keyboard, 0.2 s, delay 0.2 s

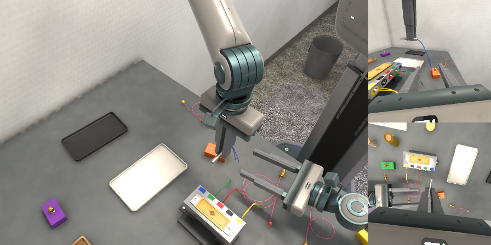R 95 593 399, 0 100 0, -73 0 69, 8. L 182 683 417, -78 17 60, 57 -20 80, 61. Base. Camera 797, 0 77 63, 100 0 0

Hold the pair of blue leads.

R> x8 L> a15 f3 w11 q1 x13
